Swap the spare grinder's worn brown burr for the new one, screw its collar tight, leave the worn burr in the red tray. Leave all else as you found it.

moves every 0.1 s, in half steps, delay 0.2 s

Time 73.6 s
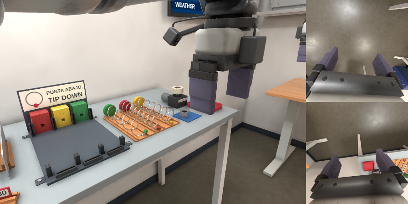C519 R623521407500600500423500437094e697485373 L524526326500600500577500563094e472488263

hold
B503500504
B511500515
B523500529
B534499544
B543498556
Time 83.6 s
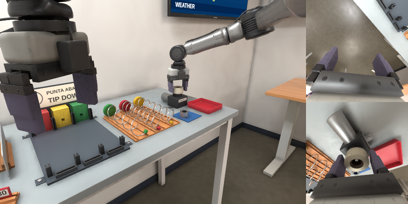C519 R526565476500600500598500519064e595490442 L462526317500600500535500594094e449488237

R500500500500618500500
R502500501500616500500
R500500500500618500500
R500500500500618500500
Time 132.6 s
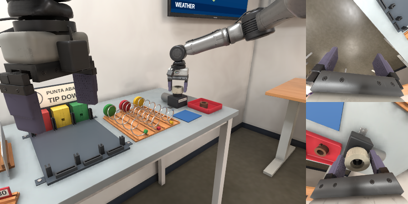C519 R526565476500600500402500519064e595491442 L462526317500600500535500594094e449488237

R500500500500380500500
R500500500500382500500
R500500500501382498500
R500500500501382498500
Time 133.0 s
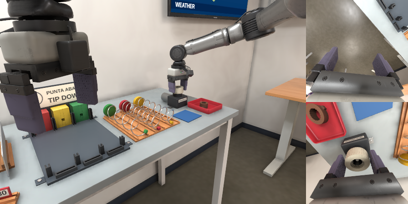C519 R526565476500600500423499436064e595492442 L462526317500600500535500594094e449488237

R498500499500382500500e497494501
R499500502500380500500
R499498502500382500500
R500500500500382500500
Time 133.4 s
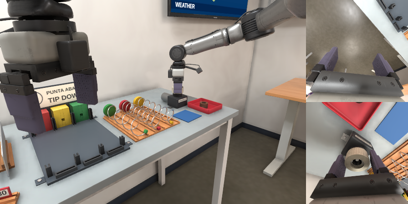C519 R526565476500600500499500400064e595491442 L462526317500600500535500594094e449488237

R500500500500382500500
R500500500500380500500
R500500500500380500500
R501502498500382500500
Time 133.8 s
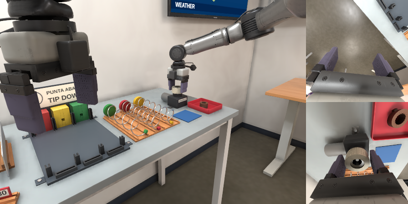C519 R526565476500600500576500435064e595491442 L462526317500600500535500594094e449488237

R501502498500382500500
R500500500500382500500
R500498500500384500479e499490502
R500500500500400500500
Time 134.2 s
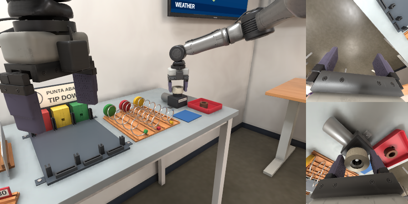C519 R526565476500600500599500517064e595491442 L462526317500600500535500594094e449488237

R499498502500418500500
R500500500500452500500
hold
hold
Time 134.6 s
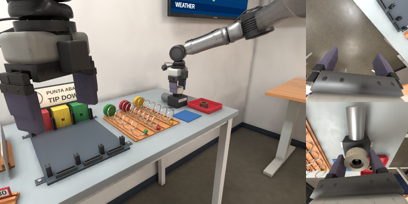C519 R526565476500600500561500579058e594490443 L462526317500600500535500594094e449488237

hold
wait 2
R500500500500538500500
R500500500500578500500
R500500500500604500500
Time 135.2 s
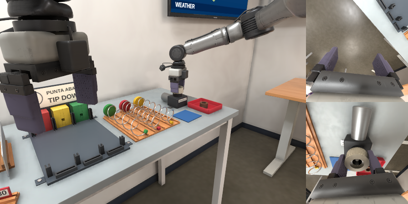C519 R525564476500600500555500584054e594490443 L462526317500600500535500594094e449488237

R499500502500614500500
R499500502500618500500
R501500503500618500500
R501500503500618500500
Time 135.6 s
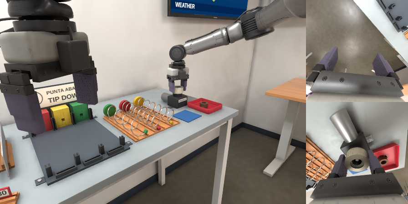C519 R525565476500600500596500529054e595491442 L462526317500600500535500594094e449488237

R501500503500620500500
R501500503500620500500
R502500501500618500500
R502500501500620500500e502492501
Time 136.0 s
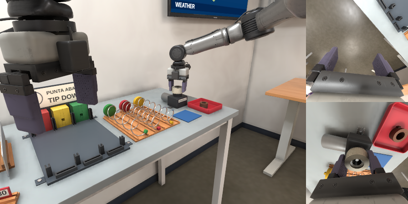C519 R526565476500600500584500446054e595491442 L462526317500600500535500594094e449488237

R502500501500620500500
R502500501500618500500
R502500501500618500500
R500500500500618500500
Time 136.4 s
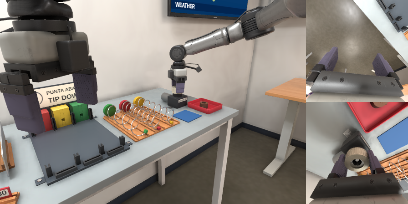C519 R526565476500600500511500401054e595491442 L462526317500600500535500594094e449488237

R500500500500618500500
R500500500500618500500
R500500500500620500500
R500500500500620500500
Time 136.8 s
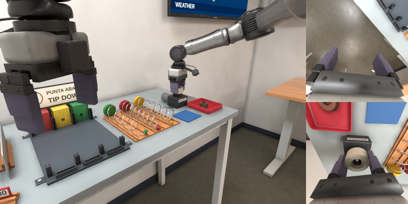C519 R526565476500600500432500427054e595491442 L462526317500600500535500594094e449488237

R500500500500620500500
R500500500500618500500
R500500500500618500500e497496501
R500500500500620500500
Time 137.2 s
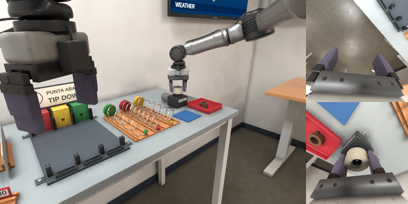C519 R526565476500600500400500506054e595492442 L462526317500600500535500594094e449488237

R500500500500620500500
R500500500500618500500
R500500500500614500510
R500500500500602500500
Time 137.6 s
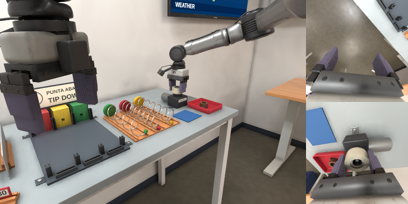C519 R525565476500600500441500581054e595492442 L462526317500600500535500594094e449488237

R500500500500582500500
R500500500500548500500
hold
hold
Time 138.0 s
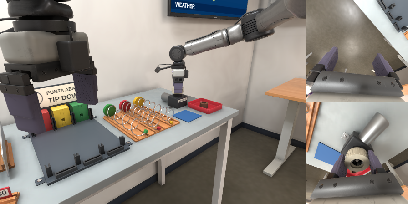C519 R525565476500600500510500599061e595493442 L462526317500600500535500594094e449488237

hold
hold
hold
R500500500500462500500
R500500500500420500500
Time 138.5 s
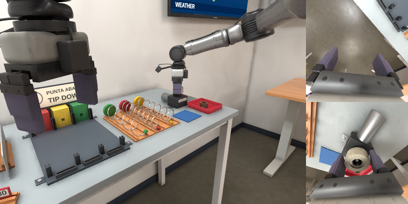C519 R525565476500600500518500598064e595493442 L462526317500600500535500594094e449488237

R500500500500396500500
R502500501500386500500e499492502
R502500501500382500500
R502500501500380500500
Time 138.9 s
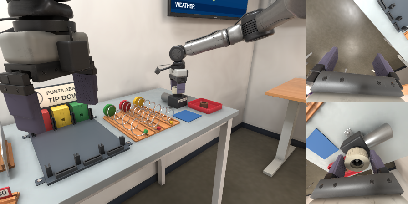C519 R525565476500600500460500592064e595493442 L462526317500600500535500594094e449488237

R500500500500382500500
R500500500500382500500
R500500500500380500500
R500500500500380500500
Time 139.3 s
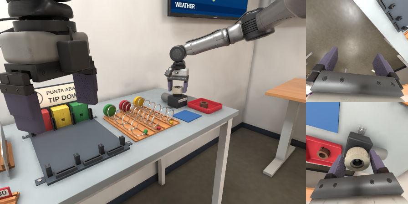C519 R526565476500600500404500528064e595492442 L462526317500600500535500594094e449488237

R500500500500380500500
R500500500500382500500
R500500500501382498500
R500500500501380498500
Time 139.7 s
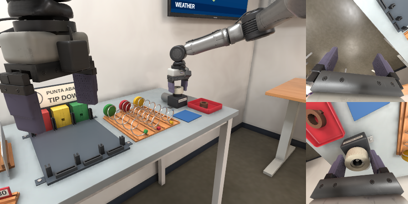C519 R526565476500600500417500444064e595492442 L462526317500600500535500594094e449488237

R500500500500380500500e497496501
R499500502500382500500
R499500502500382500500
R498500499500380500500
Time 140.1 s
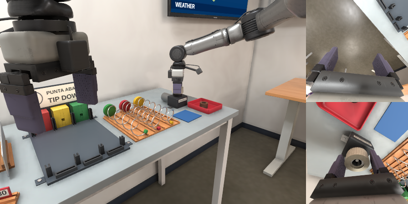C519 R526565476500600500491500400064e595492442 L462526317500600500535500594094e449488237

R500500500500380500500
R500500500500382500460
R500500500500398500460
R500500500500420500460
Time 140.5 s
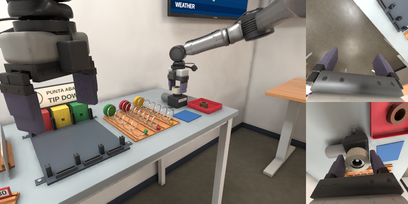C519 R526565476500600500571500429064e595492442 L462526317500600500535500594094e449488237

R500500500500454500500
R500500500500482500460
R500500500500498500460
R500500500500500500490
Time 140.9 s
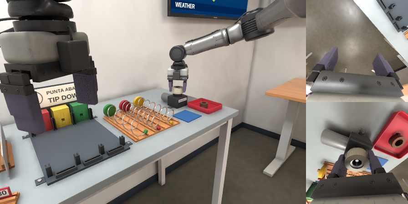C519 R526565476500600500596500471055e595492442 L462526317500600500535500594094e449488237

R500500500500500500490
R500500500500500500490
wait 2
R500500500500538500500e499492502
R500500500500576500500
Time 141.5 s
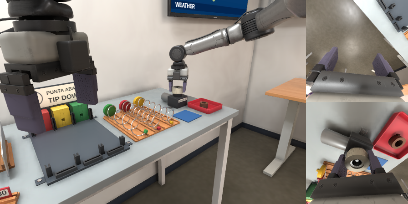C519 R526565476500600500596500471055e595492442 L462526317500600500535500594094e449488237

R500500500500598500500
R500500500500608500500
R500500500500612500500
R502500501500612500500
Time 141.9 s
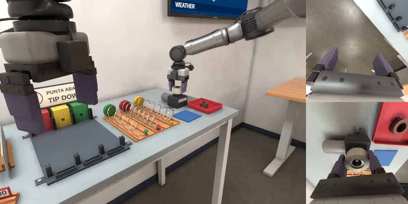C519 R526565476500600500573500432055e595491442 L462526317500600500535500594094e449488237

R502500501500612500500
R502500501500614500500
R500500500500612500500
R500500500500612500500
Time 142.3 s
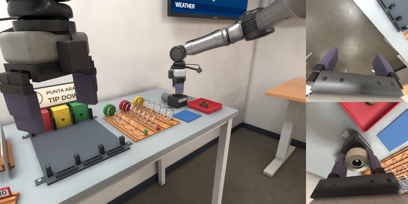C519 R526565476500600500500500400055e595491442 L462526317500600500535500594094e449488237

R500500500500612500500
R500500500500614500500e497496501
R500500500500614500500
R500500500500608500500
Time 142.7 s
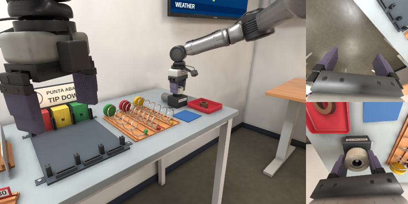C519 R526565476500600500426500433055e595492442 L462526317500600500535500594094e449488237

R500500500500588500500
R500500500500566500500
R500500500500554500500
R500500500500552500500
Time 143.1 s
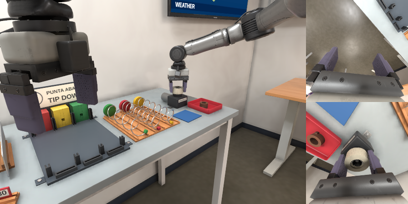C519 R526565476500600500400500502055e595492442 L462526317500600500535500594094e449488237

R500500500500554500500
R500500500500554500500
R500500500500486500500
hold
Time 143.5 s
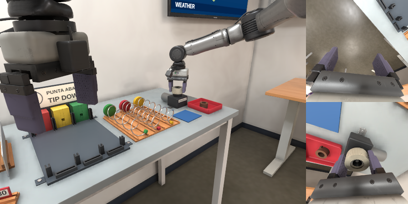C519 R525565476500600500408500538055e595492442 L462526317500600500535500594094e449488237

hold
hold
hold
R500500500500500500500
hold
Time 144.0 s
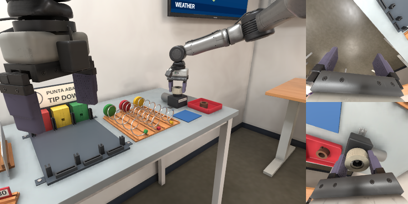C519 R525565475500600500406500535054e595492442 L462526317500600500535500594094e449488237

hold
hold
R500500500500500500511
hold
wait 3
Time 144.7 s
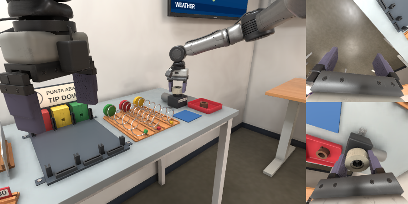C519 R525565475500600500406500535054e595492442 L462526317500600500535500594094e449488237

hold
R500494500500498500529
R499468502500494500500
R501440496
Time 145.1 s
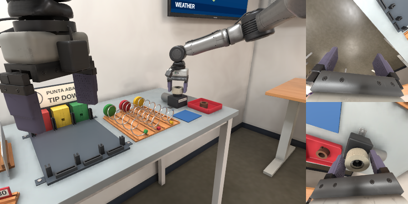C519 R525565475500600500406500535065e595492442 L462526317500600500535500594094e449488237

R510418472
R518418443
R525438418
R525464411
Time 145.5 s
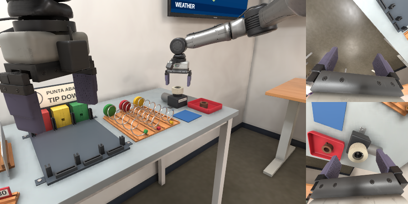C519 R526554473500600500405500532094e599487442 L462526317500600500535500594094e449488237

R519482428
R512490453
R506498477
hold
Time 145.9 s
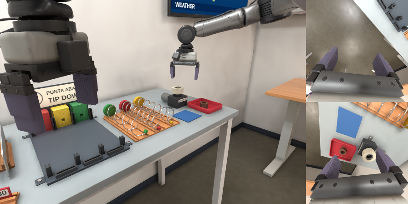C519 R531544457500600501405500532094e608476441 L462526317500600500535500594094e449488237

hold
hold
R500500500
hold
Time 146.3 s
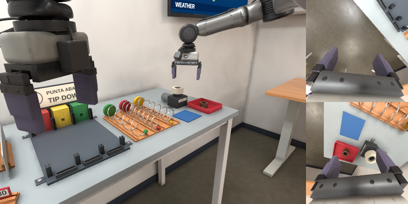C519 R532544454500600500405500533094e609475441 L462526317500600500535500594094e449488237

hold
hold
hold
hold
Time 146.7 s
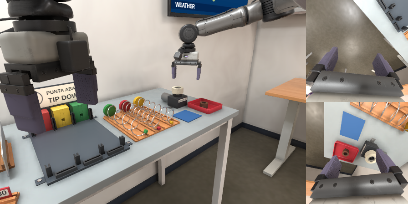C519 R532544454500600500405500533094e609475441 L462526317500600500535500594094e449488237

hold
hold
hold
hold
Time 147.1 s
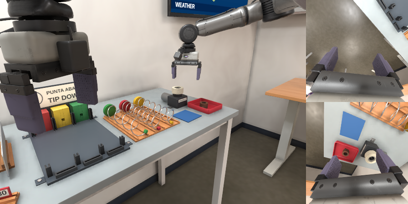C519 R532544454500600500405500533094e609475441 L462526317500600500535500594094e449488237

done
